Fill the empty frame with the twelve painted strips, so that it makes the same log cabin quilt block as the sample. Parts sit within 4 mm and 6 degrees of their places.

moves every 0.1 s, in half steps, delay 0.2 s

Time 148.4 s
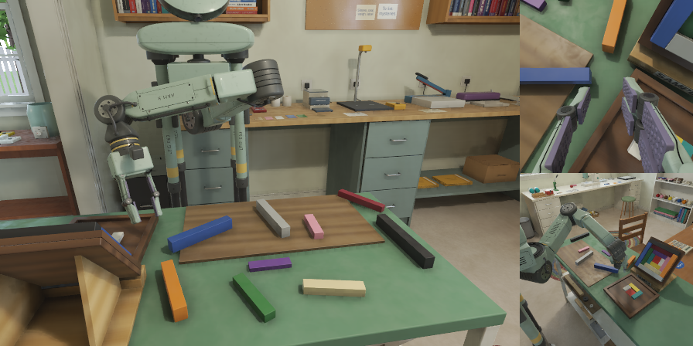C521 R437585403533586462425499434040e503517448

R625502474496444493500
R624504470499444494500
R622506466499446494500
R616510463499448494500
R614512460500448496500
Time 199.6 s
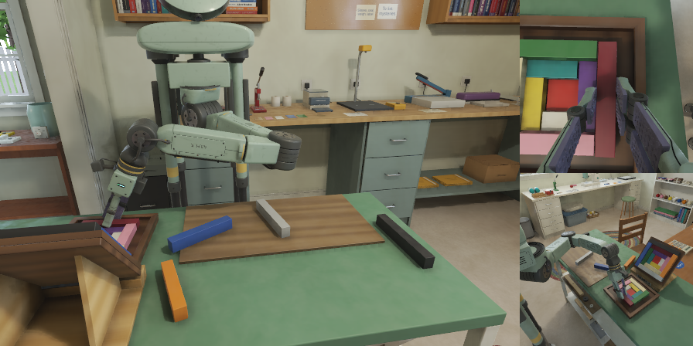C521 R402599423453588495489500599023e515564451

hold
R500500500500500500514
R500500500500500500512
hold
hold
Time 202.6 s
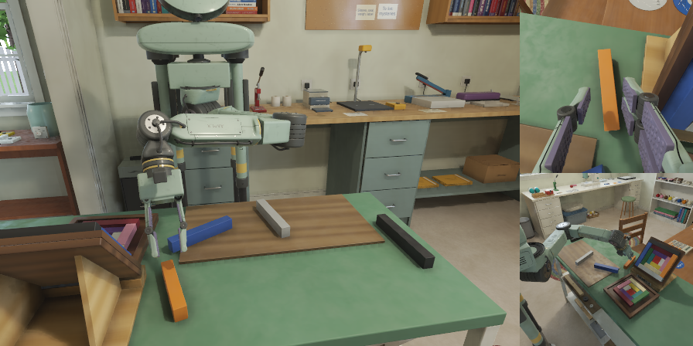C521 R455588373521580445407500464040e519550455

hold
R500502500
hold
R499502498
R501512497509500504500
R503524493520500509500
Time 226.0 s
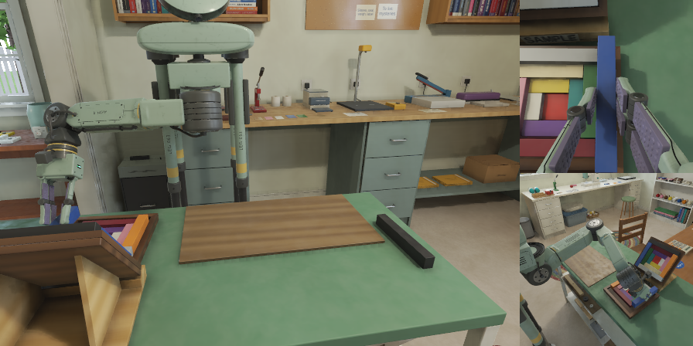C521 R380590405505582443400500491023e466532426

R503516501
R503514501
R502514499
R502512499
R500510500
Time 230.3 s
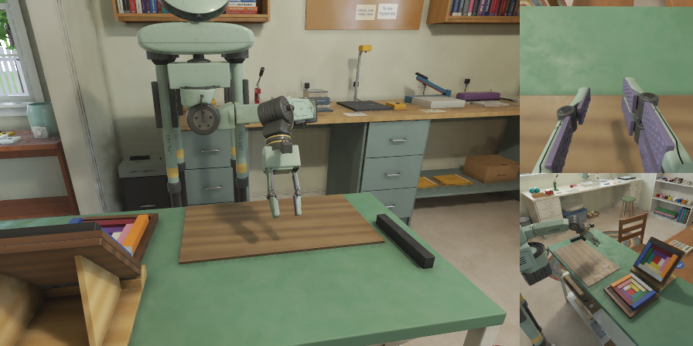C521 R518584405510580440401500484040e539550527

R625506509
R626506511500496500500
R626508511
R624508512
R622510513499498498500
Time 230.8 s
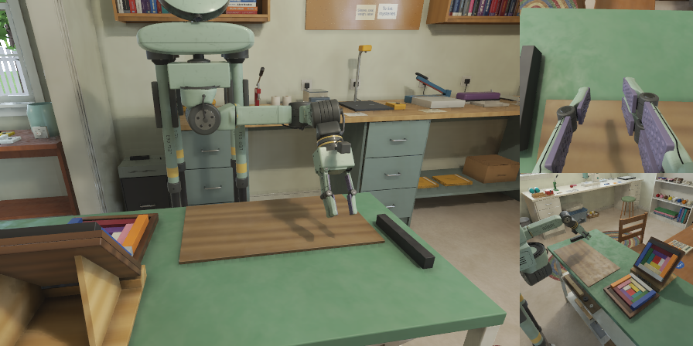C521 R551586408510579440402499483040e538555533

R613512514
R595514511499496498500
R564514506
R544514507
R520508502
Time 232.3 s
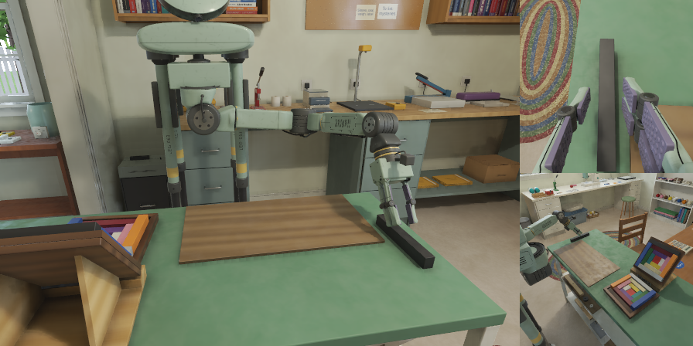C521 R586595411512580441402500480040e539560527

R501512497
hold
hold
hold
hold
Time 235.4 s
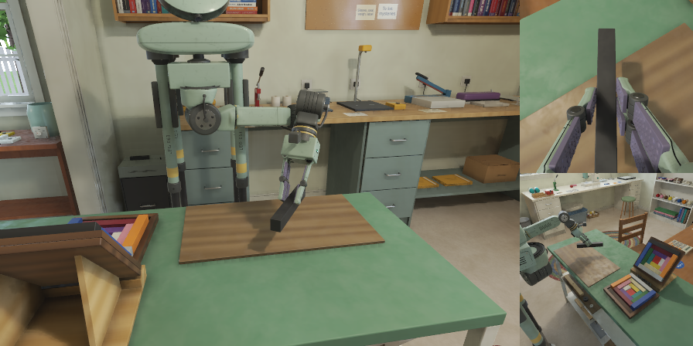C521 R515582417475581447410500543024e537558536

R371498514498534501500
R373500513500534500500
R374500515501534502500
R374502515501534502500
R375502514499534503500
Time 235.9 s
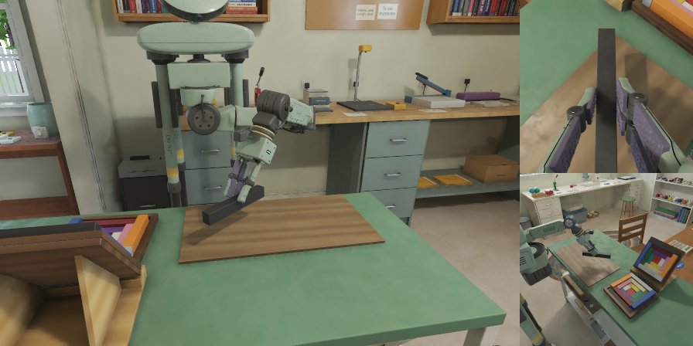C521 R482581420461581456426501567024e539558527

R371502514500534500500
R373502513500532500500
R375502514500532500500
R375504514499534503500
R377506513499534503500
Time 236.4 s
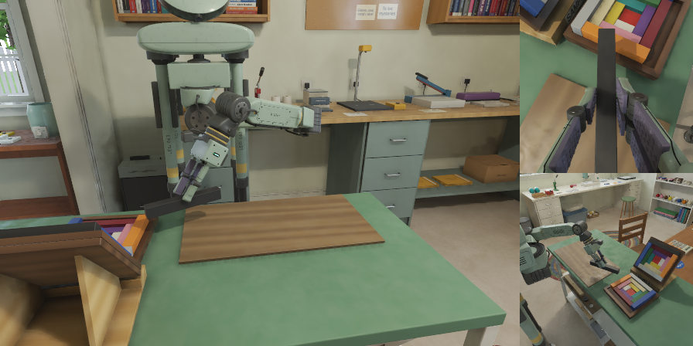C521 R450582424450582470449500586024e540554506

R374508515499534503500
R375510514500532500500
R386510512500528500500
R406512510501524502500
R434514507499518503500
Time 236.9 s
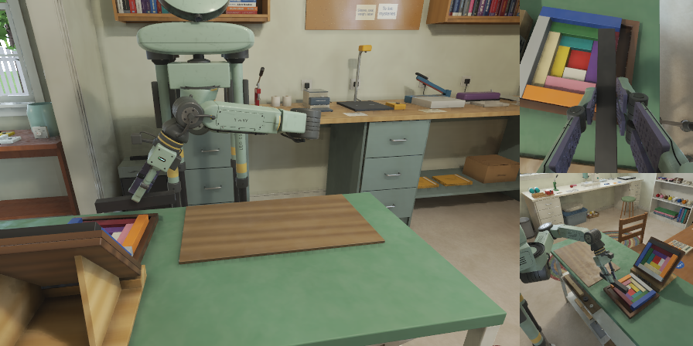C521 R418584428443581486477500597024e532551475

R458514504499512503500
R480510502
R493502500
hold
hold
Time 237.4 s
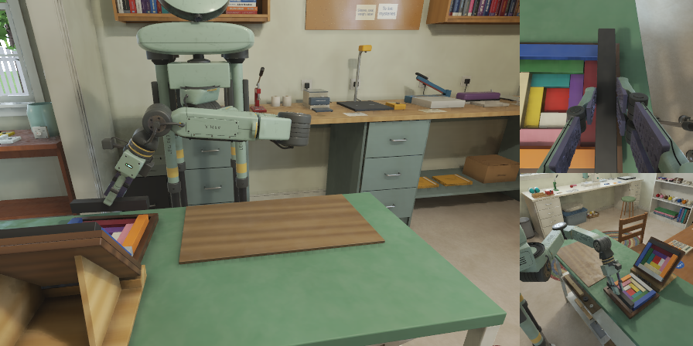C521 R402587430442581495491499600024e523551460

R502514499
R502530499
R502534499
R501528497
R501520497
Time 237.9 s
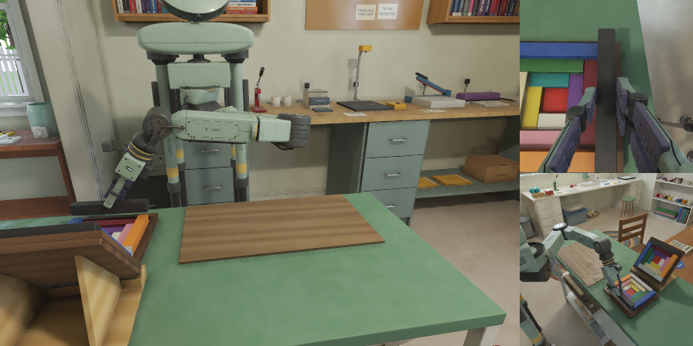C521 R402590430441581495491499600024e523552460

R501516497
R502514499
R500514500
R500512500
R500510500
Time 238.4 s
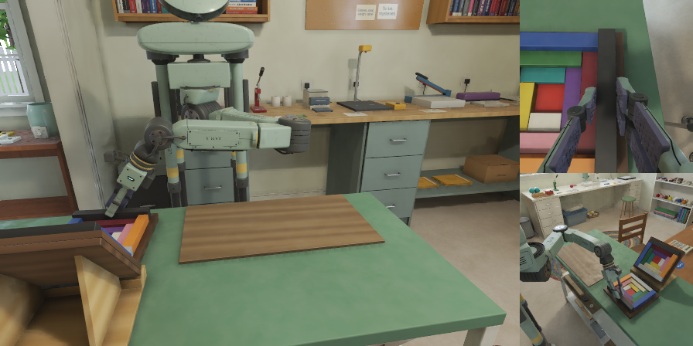C521 R402596429441581495491499600024e523555460

R502506499
R500504500499500498500
R500502500
hold
R500500500500500500515
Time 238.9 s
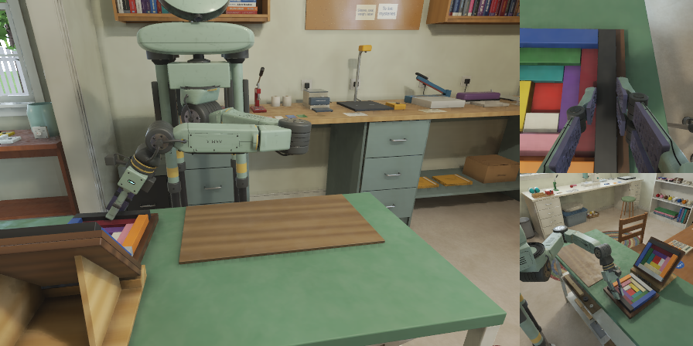C521 R402598429441581495491500600024e523556461

R500500500500500500512
hold
R500500500
hold
hold
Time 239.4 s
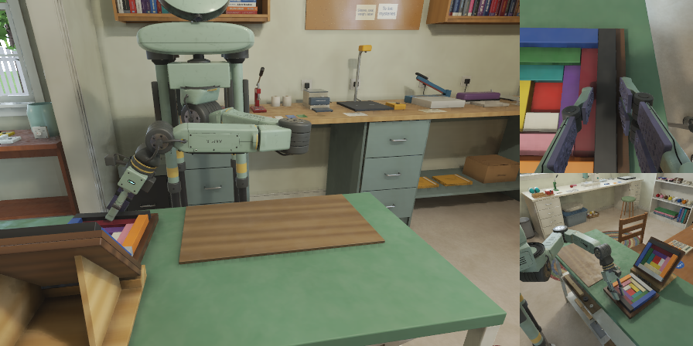C521 R402598429441581495490500600035e523556460

R500482500
R499458498500500500540
R500434493499500498540
R501416483501500497540
R506410464501500497540
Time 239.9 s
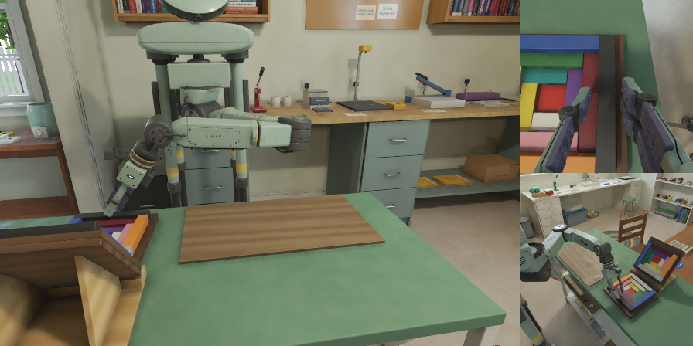C521 R402592429441581494490500600040e523554460

R508412444501500497540
R508426435502500499540
R507440438500500500540
R506456455500500500540
R502468473500500500534
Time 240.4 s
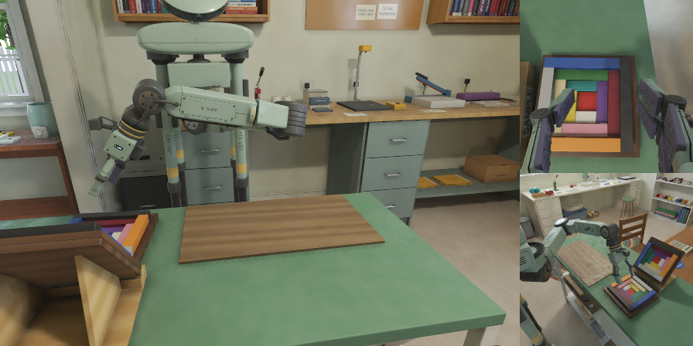C521 R404571417443582495490499600082e519543456

R500482488
hold
hold
hold
hold
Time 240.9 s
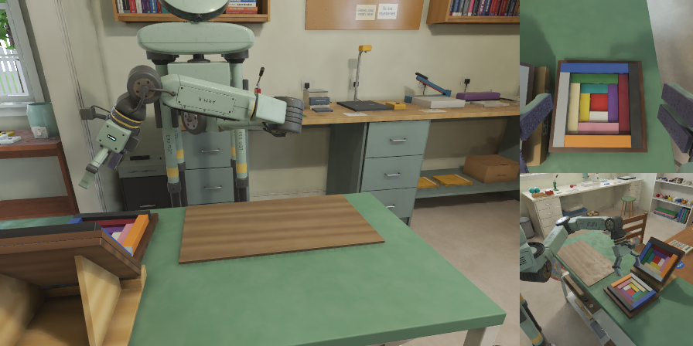C521 R404565412443582495491499600120e517540453

hold
hold
hold
hold
hold
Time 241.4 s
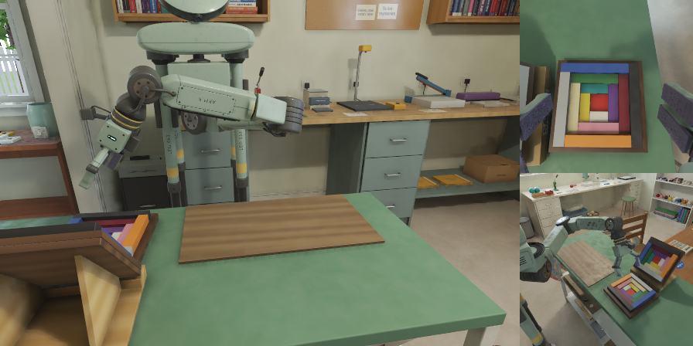C521 R404565412443582495490500600120e517540453

hold
hold
hold
hold
hold
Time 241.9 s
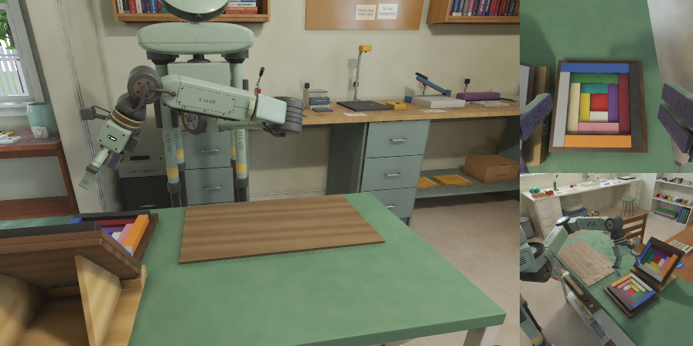C521 R404565412443582495490500600120e517540453

done
